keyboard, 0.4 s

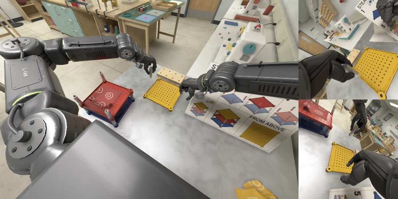R 167 394 308, 0 100 -3, -50 3 86, 18, tips 13 18 104, 13 61 105, 5 37 62, -8 34 55, -19 34 49. L 6 374 456, 7 100 6, -81 9 -58, 11, tips 13 -28 105, 20 -53 105, 5 -51 105, -9 -36 47, -19 -35 43. Base. Head 32 54. Camera 561, 0 81 58, 100 0 0

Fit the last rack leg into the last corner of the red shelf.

R> x1 L> a73 f3 s38 e5 x11
